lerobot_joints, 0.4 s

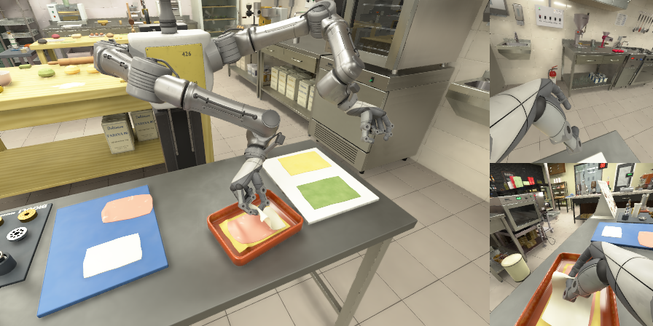R joints 96 8 -98 55 -122 87 -13, 758 53 61, 63 11 -77, 17 -99 -1, 0, tips 18 43 123, 19 60 125, 7 48 68, -11 46 60. L joints 98 78 -109 92 -128 63 -29, 722 497 156, 64 -5 -76, -7 -100 0, 24, tips 15 -23 122, 17 -78 123, 7 -47 80, -11 -43 71. Torso joints 691. Base. Camera 1183 -170 550, -76 33 -57, 40 91 -1
{"right_j1.pos": 96.2, "right_j2.pos": 8.2, "right_j3.pos": -98.4, "right_j4.pos": 55.1, "right_j5.pos": -122.1, "right_j6.pos": 86.7, "right_j7.pos": -13.3, "right_grip.pos": 0, "right_thumb_x.pos": 18.3, "right_thumb_y.pos": 42.8, "right_thumb_z.pos": 122.5, "right_index_x.pos": 18.9, "right_index_y.pos": 59.9, "right_index_z.pos": 125.2, "right_middle_x.pos": 7.5, "right_middle_y.pos": 48.1, "right_middle_z.pos": 67.9, "right_ring_x.pos": -10.9, "right_ring_y.pos": 46.3, "right_ring_z.pos": 60.0, "left_j1.pos": 97.8, "left_j2.pos": 77.7, "left_j3.pos": -109.2, "left_j4.pos": 92.4, "left_j5.pos": -128.5, "left_j6.pos": 63.3, "left_j7.pos": -28.5, "left_grip.pos": 23, "left_thumb_x.pos": 15.1, "left_thumb_y.pos": -22.8, "left_thumb_z.pos": 121.9, "left_index_x.pos": 17.1, "left_index_y.pos": -78.2, "left_index_z.pos": 123.2, "left_middle_x.pos": 6.9, "left_middle_y.pos": -47.4, "left_middle_z.pos": 80.1, "left_ring_x.pos": -11.0, "left_ring_y.pos": -43.0, "left_ring_z.pos": 71.2, "t1.pos": 690.5, "forward.pos": 0.0, "left.pos": 0.0, "turn_left.pos": 0.0}

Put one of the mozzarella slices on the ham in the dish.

{"right_j1.pos": 94.6, "right_j2.pos": 10.3, "right_j3.pos": -99.8, "right_j4.pos": 57.2, "right_j5.pos": -123.1, "right_j6.pos": 85.2, "right_j7.pos": -12.0, "right_grip.pos": 0, "right_thumb_x.pos": 19.3, "right_thumb_y.pos": 50.7, "right_thumb_z.pos": 120.1, "right_index_x.pos": 20.8, "right_index_y.pos": 50.0, "right_index_z.pos": 120.5, "right_middle_x.pos": 7.5, "right_middle_y.pos": 48.1, "right_middle_z.pos": 67.8, "right_ring_x.pos": -10.8, "right_ring_y.pos": 45.5, "right_ring_z.pos": 60.6, "left_j1.pos": 97.8, "left_j2.pos": 77.8, "left_j3.pos": -109.2, "left_j4.pos": 92.4, "left_j5.pos": -128.5, "left_j6.pos": 63.3, "left_j7.pos": -28.5, "left_grip.pos": 23, "left_thumb_x.pos": 15.0, "left_thumb_y.pos": -23.1, "left_thumb_z.pos": 122.7, "left_index_x.pos": 17.1, "left_index_y.pos": -78.2, "left_index_z.pos": 123.2, "left_middle_x.pos": 6.9, "left_middle_y.pos": -47.0, "left_middle_z.pos": 79.8, "left_ring_x.pos": -11.0, "left_ring_y.pos": -43.0, "left_ring_z.pos": 71.3, "t1.pos": 690.6, "forward.pos": -0.1, "left.pos": -0.1, "turn_left.pos": 0.0}
